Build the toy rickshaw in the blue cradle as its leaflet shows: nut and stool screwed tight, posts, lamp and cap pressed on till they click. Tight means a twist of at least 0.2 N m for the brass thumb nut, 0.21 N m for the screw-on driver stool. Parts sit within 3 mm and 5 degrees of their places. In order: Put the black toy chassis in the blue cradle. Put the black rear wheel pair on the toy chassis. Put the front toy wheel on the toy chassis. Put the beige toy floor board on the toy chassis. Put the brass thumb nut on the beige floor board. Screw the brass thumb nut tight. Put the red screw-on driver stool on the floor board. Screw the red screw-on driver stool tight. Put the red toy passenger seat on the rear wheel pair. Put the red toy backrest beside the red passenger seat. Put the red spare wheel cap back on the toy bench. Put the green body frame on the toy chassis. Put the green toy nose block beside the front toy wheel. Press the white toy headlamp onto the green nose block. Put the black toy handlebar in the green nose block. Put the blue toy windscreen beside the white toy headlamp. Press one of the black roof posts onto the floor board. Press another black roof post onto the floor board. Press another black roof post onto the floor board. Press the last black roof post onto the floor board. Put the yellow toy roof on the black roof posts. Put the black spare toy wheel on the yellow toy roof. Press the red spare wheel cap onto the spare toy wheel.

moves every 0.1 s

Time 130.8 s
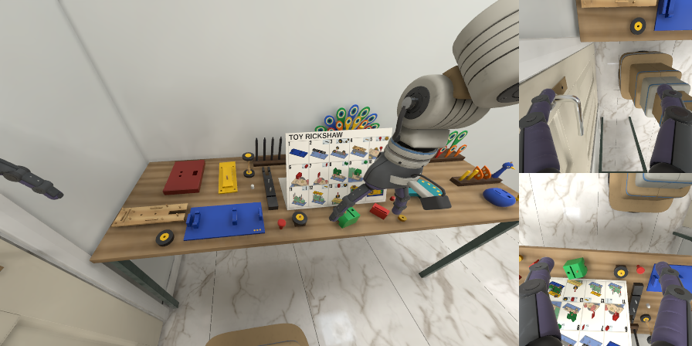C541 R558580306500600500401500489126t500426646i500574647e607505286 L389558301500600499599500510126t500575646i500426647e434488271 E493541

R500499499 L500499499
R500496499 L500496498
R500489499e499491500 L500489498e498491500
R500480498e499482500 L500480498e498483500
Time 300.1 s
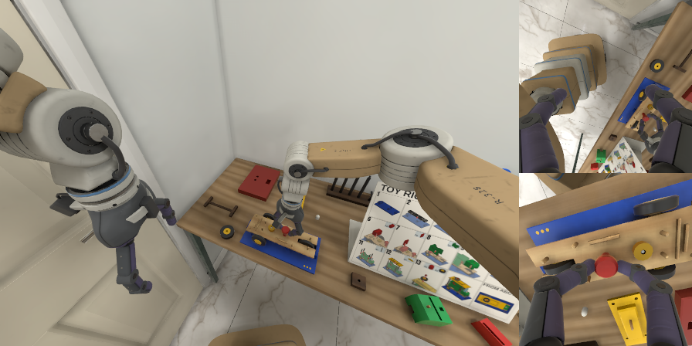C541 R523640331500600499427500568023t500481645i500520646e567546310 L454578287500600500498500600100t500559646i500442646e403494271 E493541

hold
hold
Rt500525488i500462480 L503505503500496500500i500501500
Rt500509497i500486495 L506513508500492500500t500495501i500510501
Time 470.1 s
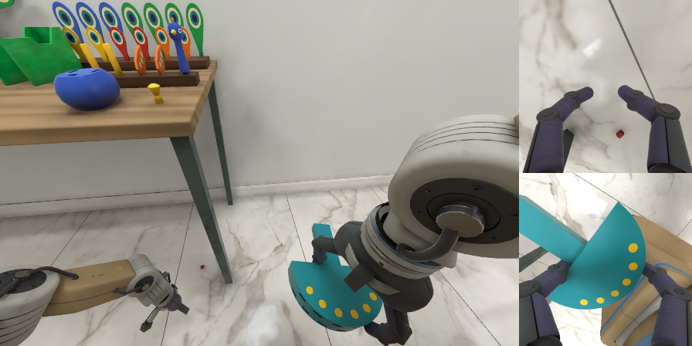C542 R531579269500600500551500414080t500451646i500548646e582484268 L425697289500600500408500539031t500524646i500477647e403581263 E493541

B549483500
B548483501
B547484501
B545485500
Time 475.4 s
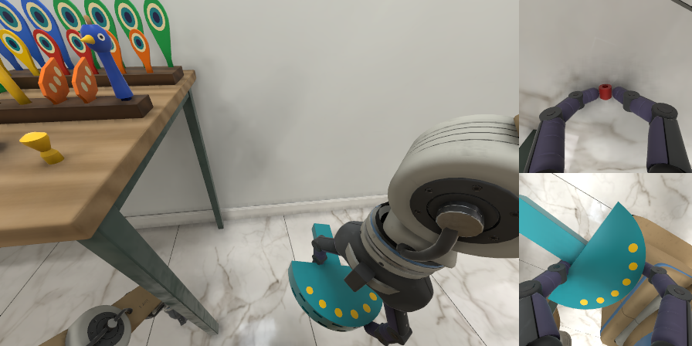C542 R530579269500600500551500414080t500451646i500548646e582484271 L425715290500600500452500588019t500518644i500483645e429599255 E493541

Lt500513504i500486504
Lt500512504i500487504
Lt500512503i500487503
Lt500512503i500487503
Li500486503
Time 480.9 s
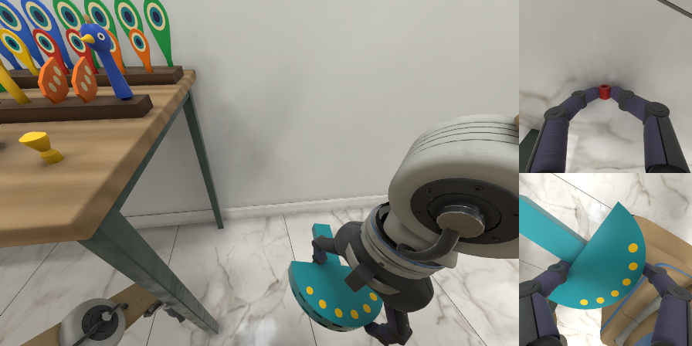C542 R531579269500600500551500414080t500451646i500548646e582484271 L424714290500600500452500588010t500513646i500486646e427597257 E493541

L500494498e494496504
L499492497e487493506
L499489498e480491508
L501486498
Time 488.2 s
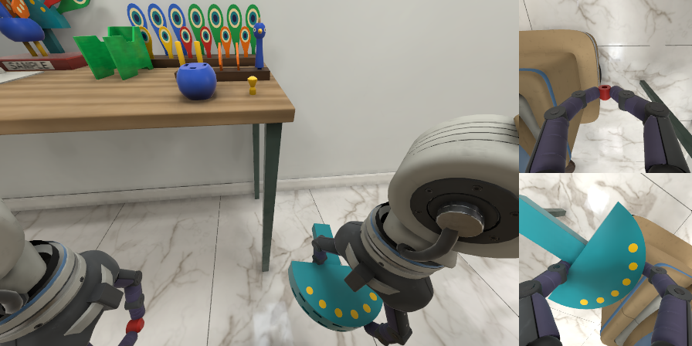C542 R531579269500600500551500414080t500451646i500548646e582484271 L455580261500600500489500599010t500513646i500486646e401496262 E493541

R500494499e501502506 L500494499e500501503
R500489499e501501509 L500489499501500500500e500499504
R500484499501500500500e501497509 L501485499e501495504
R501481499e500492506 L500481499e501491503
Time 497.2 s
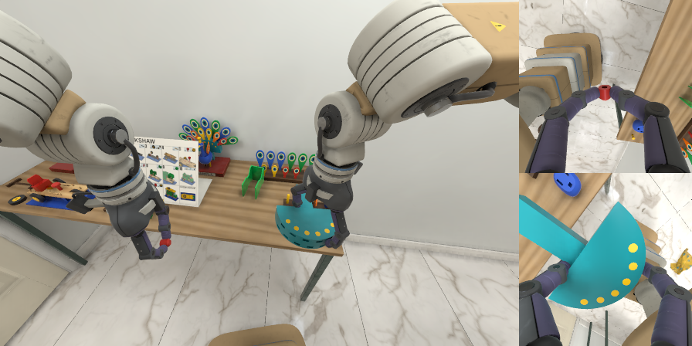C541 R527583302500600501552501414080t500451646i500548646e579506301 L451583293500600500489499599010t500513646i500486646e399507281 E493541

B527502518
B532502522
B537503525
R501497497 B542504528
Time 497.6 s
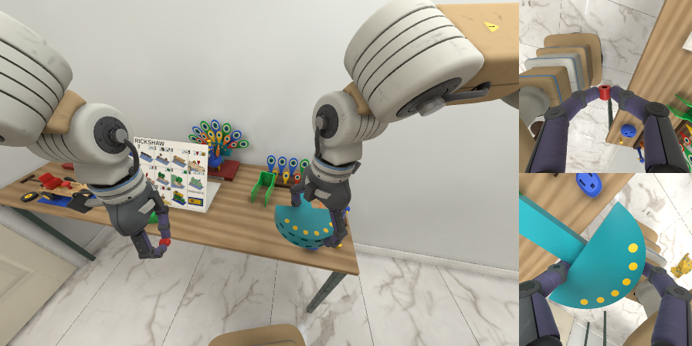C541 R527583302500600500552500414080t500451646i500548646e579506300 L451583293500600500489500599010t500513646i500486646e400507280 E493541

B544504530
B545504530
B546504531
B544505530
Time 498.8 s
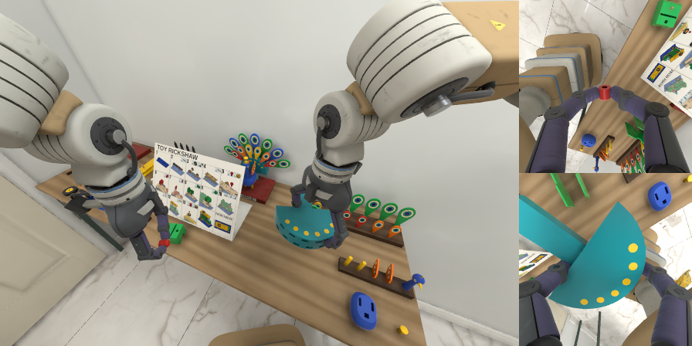C542 R527583301500600500551500414080t500451646i500548646e580506299 L451583293500600500489500599010t500513646i500486646e401507279 E493541

hold
hold
hold
R499502501500497500500
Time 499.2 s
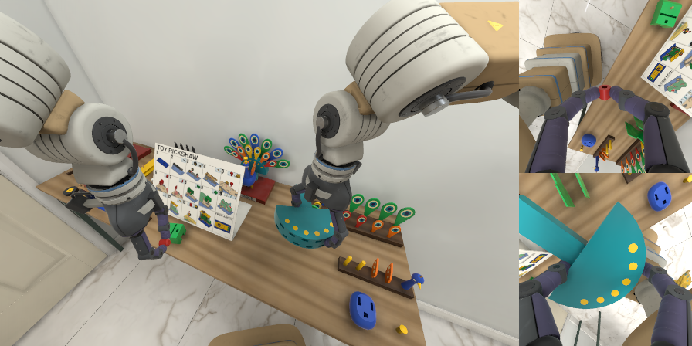C542 R527583301500600500552500414080t500451646i500548646e579506300 L451583293500600500489500599010t500513646i500486646e400507280 E493541

R498507501501493500500e497500500
R496514502501487500500e494497499
R494519503501481500500e491494498
R493522505501478500500e488495499
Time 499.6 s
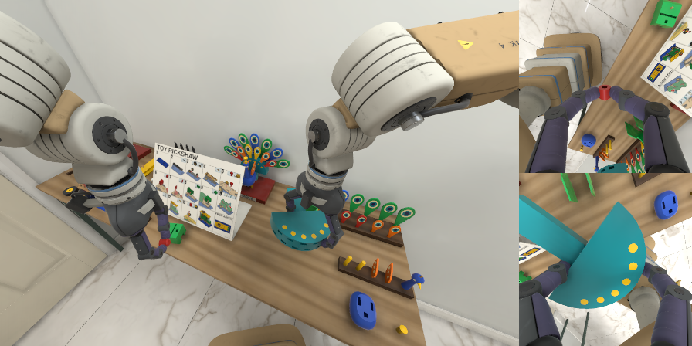C542 R525588303501600501566500424080t500451646i500548646e577505300 L451583293500600500489500599010t500513646i500486646e400507280 E493541

R493524506502477500500e488501502
R493524506502477500500e488508506
R492525505502477500500e488513508
R492525505501477500500e488515508
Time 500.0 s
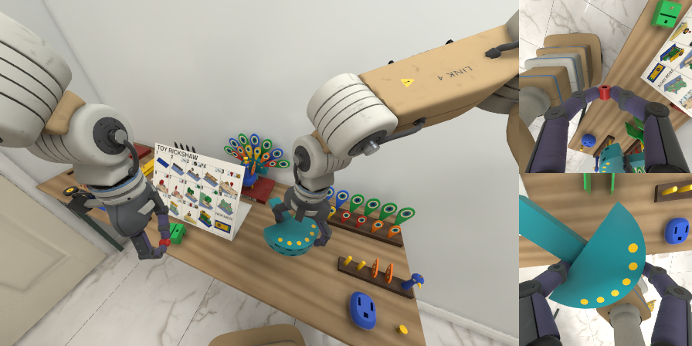C542 R522599306501600503587501450080t500451646i500548646e572508302 L451583293500600500489500599010t500513646i500486646e400507280 E493541

R493525505501477500500
R493525505502476500500
R493524505502477500500
R493525505502477500500
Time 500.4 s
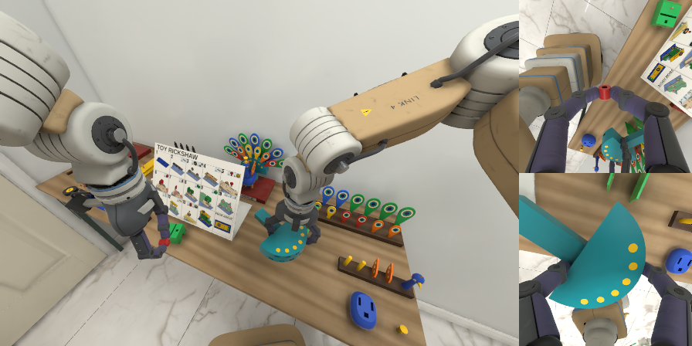C542 R519610308500600504598500481080t500451646i500548646e567514305 L451583293500600500489500599010t500513646i500486646e400507280 E493541

R494525506502479499500
R496526505502484499500
R498527504501489500500
R500529504501494501500
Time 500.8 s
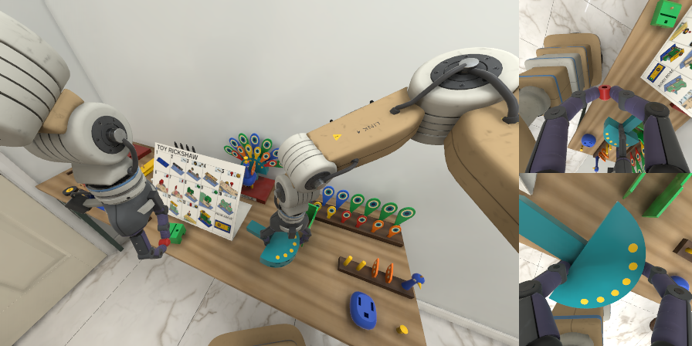C542 R517622311501600505600499505080t500451646i500548646e562522307 L451583293500600500489500599010t500513646i500486646e401507280 E493541

R502530504
R503530503500499500500
R502530503 Lt500491496i500512496
R502529503
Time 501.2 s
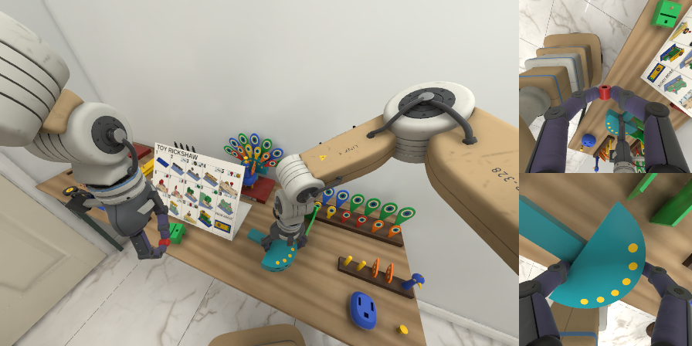C542 R518635313501600505600499508080t500451646i500547646e560531309 L451583293500600500489500599010t500513646i500486646e400507280 E493541

R502530503
R503529503
R503526503
R502520502
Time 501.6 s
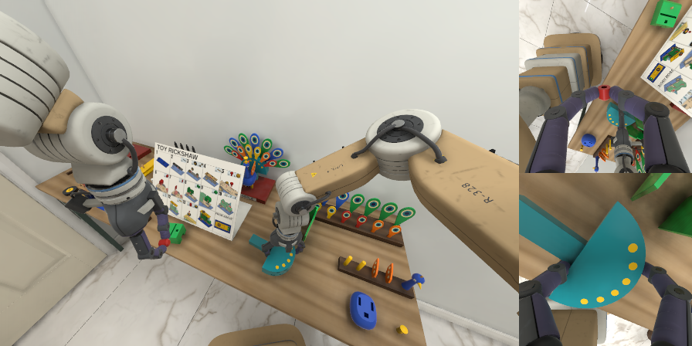C542 R519648314501600505600499508080t500451646i500547646e559541310 L451583293500600500489500599010t500512646i500486647e400507280 E493541

R502513501e503516500
R501505500
hold
hold
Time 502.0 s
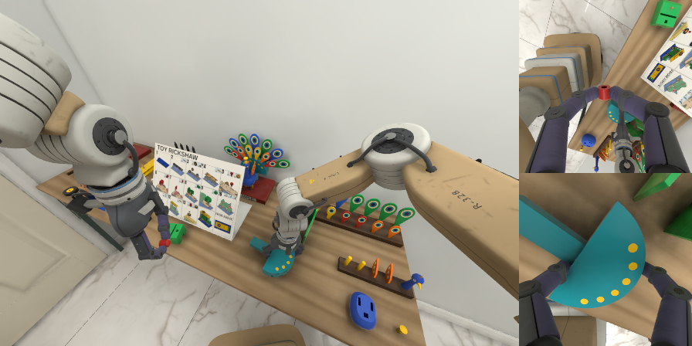C542 R519652315500600505600499508080t500451646i500547646e559546310 L451583293500600500489500599010t500512646i500486647e400507280 E493541

hold
R500498499
R500499499
R500500499 Li500514495
R501502499
R501503499
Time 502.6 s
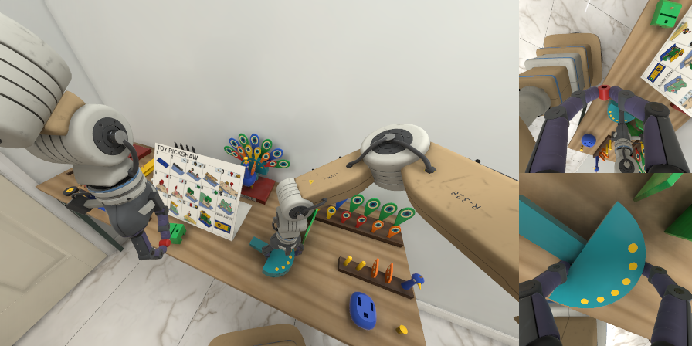C542 R519653315500600505600499508080t500451646i500547646e559546310 L451583293500600500489500599010t500512646i500486647e400507280 E493541

R501503499
R500503499501501501500
R500503498
R501504498e503510500
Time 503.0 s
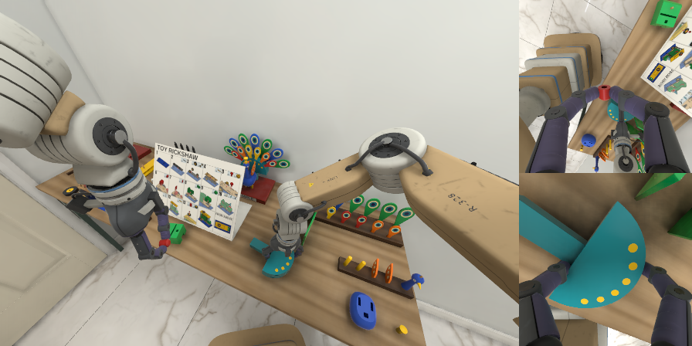C542 R519655315500600506600500507080t500451646i500547646e559548309 L451583293500600500489500599010t500512646i500486647e400507280 E493541

R501503499e504511500
R501503500e503511499
R500502500e500506499
R500503499
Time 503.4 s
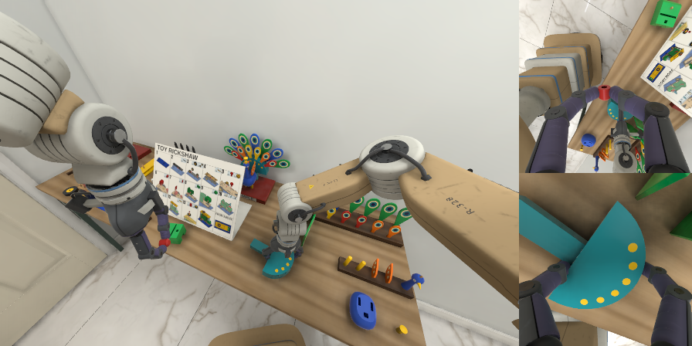C542 R519657315500600506600500507080t500451646i500547646e561552309 L451583293500600500489500599010t500512646i500486647e400507280 E493541

R500503498
R500498499
hold
L501498499
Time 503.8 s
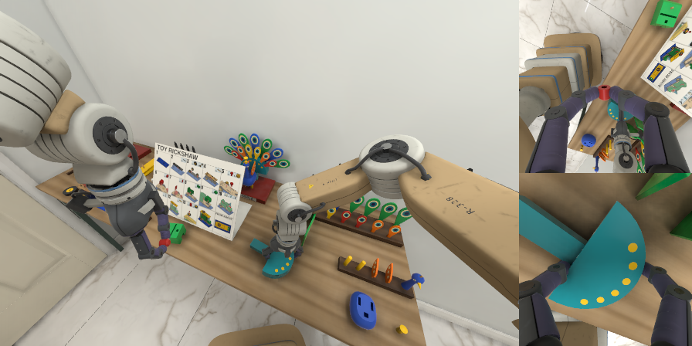C542 R519656315500600506600500507080t500451646i500547646e560551309 L451583293500600500489500599010t500512646i500486647e400507280 E493541

hold
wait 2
Rt500519499i500470496
Rt500499500i500500501
Rt500498500i500502500
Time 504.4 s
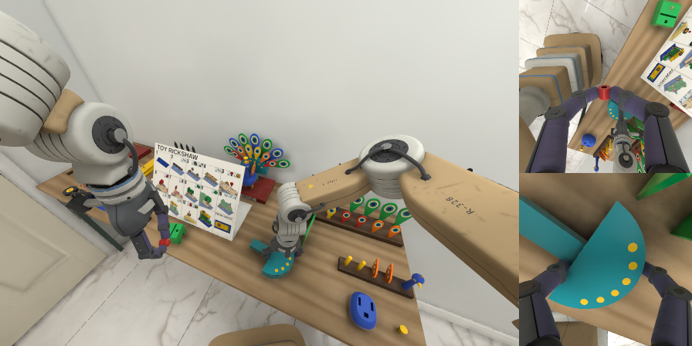C542 R519656315500600506600500507084t500449646i500549647e560551309 L451583293500600500489500599010t500512646i500486647e401507280 E493541

Rt500496500i500504500
Rt500491500i500509500
Rt500489500i500512500
Rt500493500i500508500
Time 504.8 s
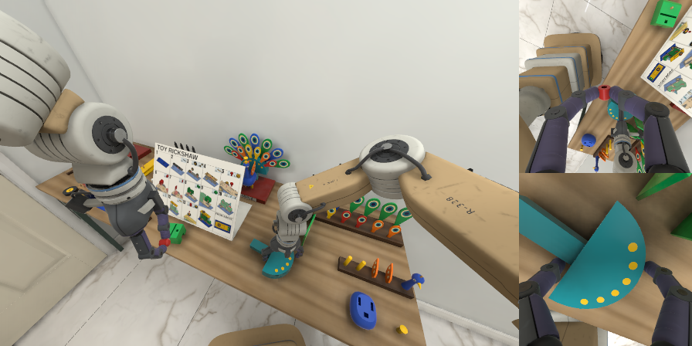C542 R519656315500600506600500507104t500439646i500559647e561551309 L451583293500600500489500599010t500512646i500486647e401507280 E493541

Rt500499500i500503500
hold
Ri500499500
hold
Lt500493497i500514494
R501497499
R501493499
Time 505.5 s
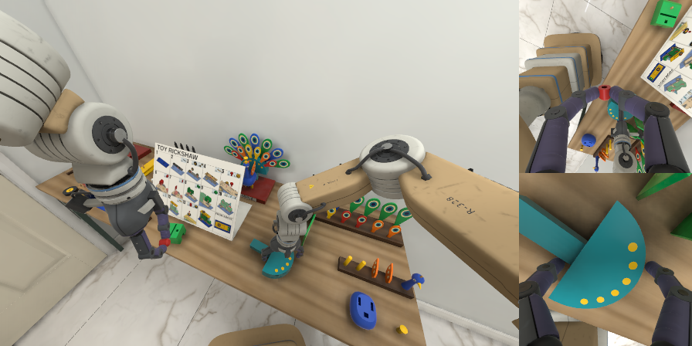C542 R519656315500600506600500507104t500439646i500560647e561551309 L451583293500600500489500599010t500513646i500486647e401507280 E493541

R500488499
R500482499
R501475499
R501470499
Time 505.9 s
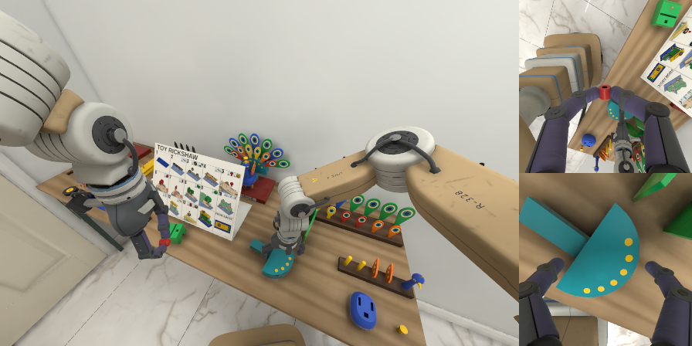C542 R519649315499600507600500507104t500439646i500560647e562546310 L451583293500600500489500599010t500513646i500486647e401507280 E493541

R500466499
R500463499
R500460499
R501460499
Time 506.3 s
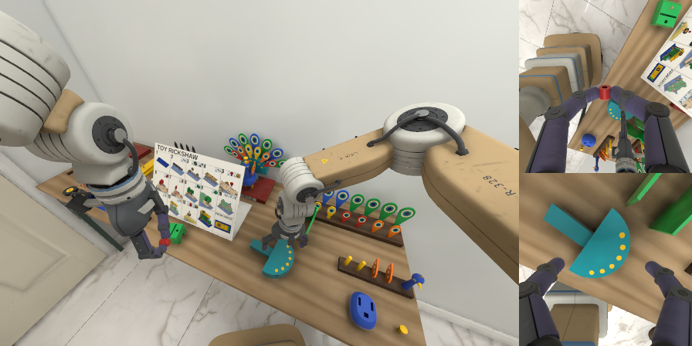C542 R519635315499600507600500507104t500439646i500560647e565536310 L451583293500600500489500599010t500513646i500486647e401507280 E493541

R501465499
R500475498
R500485499 L500499499
hold
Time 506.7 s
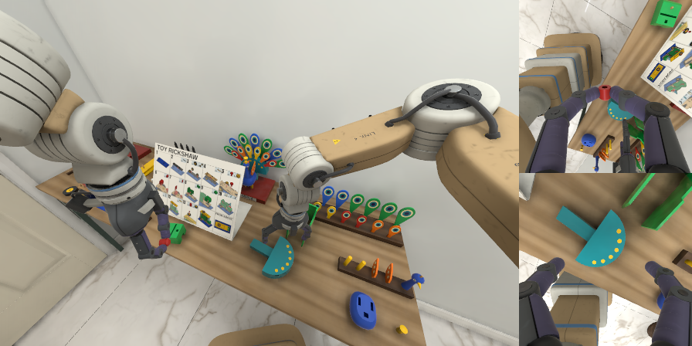C542 R519624315499600506600500507104t500439646i500560647e566529309 L451583293500600500489500599010t500513646i500486647e400507280 E493541

hold
hold
hold
L500504502501498500500e499499500
L498510507502495499500e498499499
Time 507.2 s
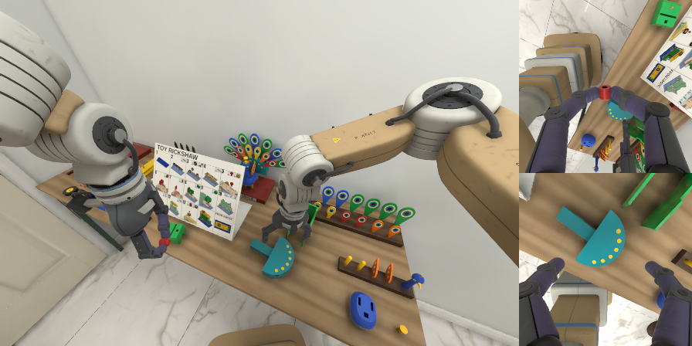C542 R519624315500600506600500507104t500439646i500560647e566529309 L451584294500600500488500599010t500513646i500486647e400507280 E493541

L496519515504492498500e495501499
L494527521506489497500
L493532524507486496500
L492535525507485496500
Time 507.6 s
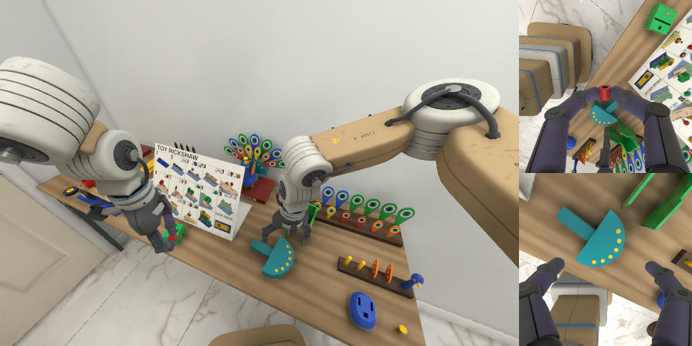C542 R519624315500600506600500507104t500439646i500560647e566529309 L449595302503600507474494596010t500513646i500486646e398511281 E493541

L492536526507485495500
R501498498 L492535527507485495500
L492535527507485494500
L492535526507485494500
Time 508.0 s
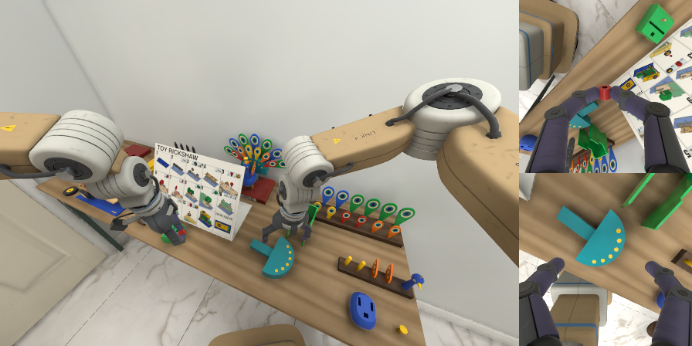C542 R519624315500600506600500507104t500439646i500560647e566529309 L446610314508598516453489588010t500513646i500486646e394524284 E493541

L493534522509485493500
L494533517510484492500
L496531510512483489500
L497528504514483487500
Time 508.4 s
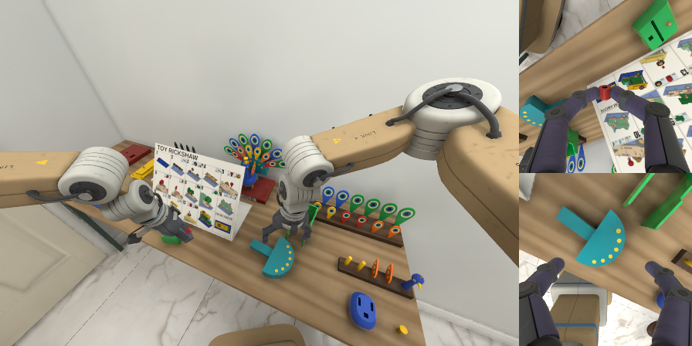C542 R519624315500600506600500507104t500439646i500560647e566529309 L444624322514594530434486574010t500513646i500486646e388537283 E493541

L497527501515483486500
L498526500515484485500e474539475
L498527500514484483500e475542469
L498527499514485482500
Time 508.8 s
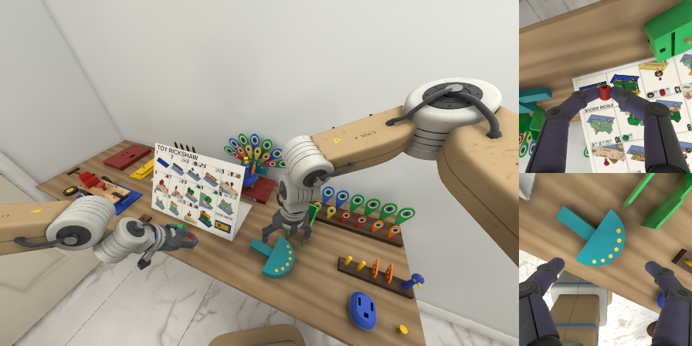C542 R519624315500600506600500507104t500439646i500560647e566529309 L443635323523583551417490554010t500513646i500486646e378552274 E493541

L497527499515488483500
L496526498516491485500
L496526498519494487500
L497526497521497489500
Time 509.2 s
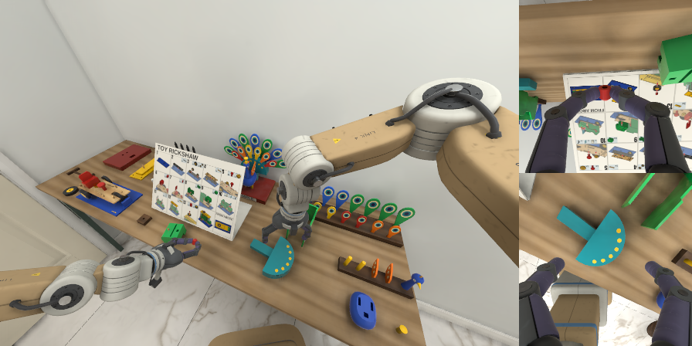C542 R519624315500600506600500507104t500439646i500560647e567529309 L443647324531566569409500541010t500513646i500486646e373571260 E493541

L497524496521499491500
L498521496520500492500
L499516496516500494500
L501510497512500496500
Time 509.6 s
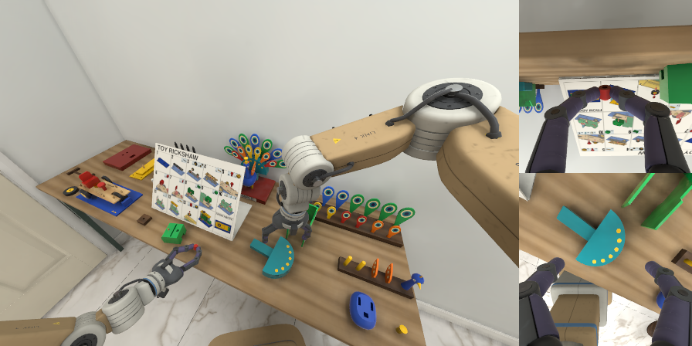C542 R519624315500600506600500507104t500439646i500560647e567529309 L441656323537543582409501541010t500513646i500486646e379586253 E493541

hold
hold
hold
L501499499
hold
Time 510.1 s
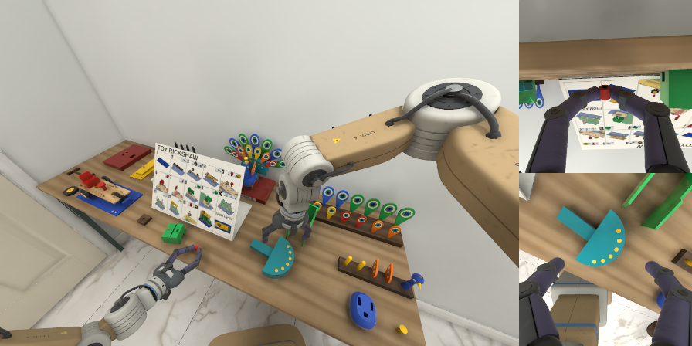C542 R519624315500600506600500507104t500439646i500560647e566529309 L442657323538538585409500541010t500513646i500486646e381589252 E493541

L501499499
L501500499
L501502499
L501503499
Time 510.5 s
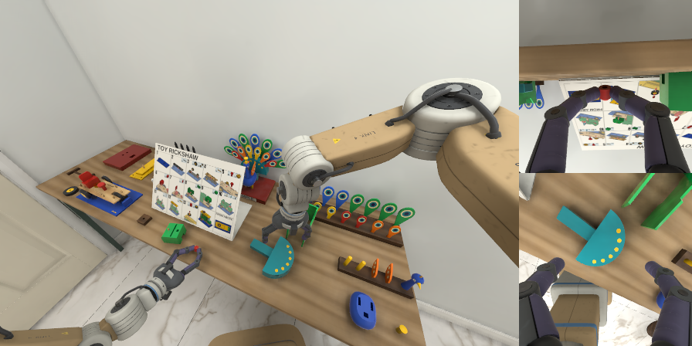C542 R519624315500600506600500507104t500439646i500560647e566529309 L442658323538538585409500541010t500513646i500486646e381590251 E493541

L501503499e505502504
L501503499
L501502500
L501502499
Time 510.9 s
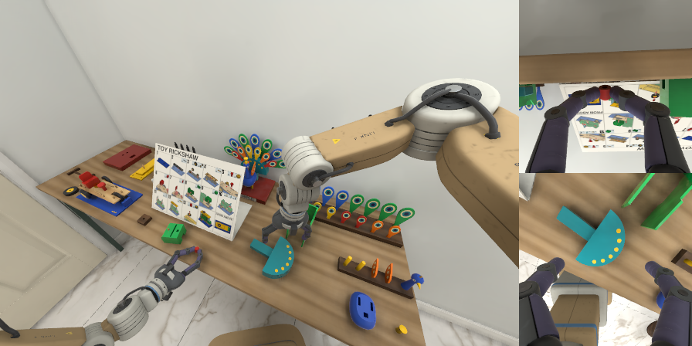C542 R519624315500600506600500507104t500439646i500560647e566529309 L442660323538538585409500541010t500513646i500486646e383591252 E493541

L501501499
L501501499
L501501500
L501501500
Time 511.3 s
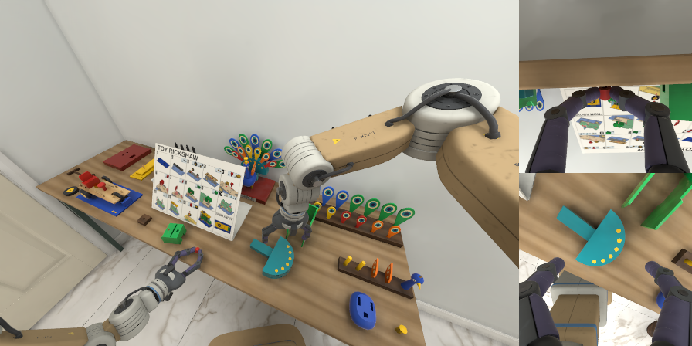C542 R519624315500600506600500507104t500439646i500560647e566529309 L442661323538538585409500541010t500513646i500486646e383591252 E493541

L501501499
hold
L501500499
hold
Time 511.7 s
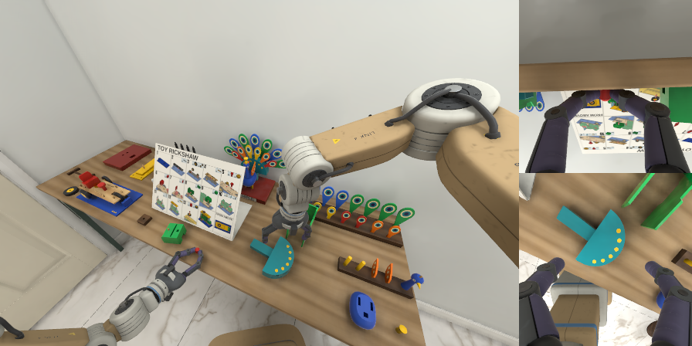C542 R519624315500600506600500507104t500439646i500560647e566529309 L442661323538538585409500541010t500513646i500487646e384592252 E493541

L501498499
hold
hold
hold
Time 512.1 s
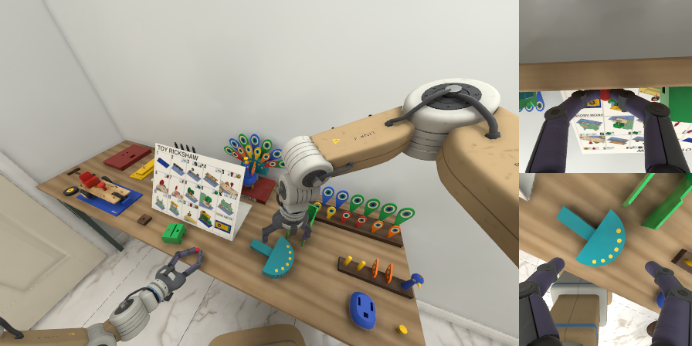C542 R519624315500600506600500507104t500439646i500560647e566529309 L442661323538538585409500541010t500513646i500487646e384592252 E493541

hold
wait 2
Lt500496499i500506498
Lt500501500i500499500
Lt500502500i500498500
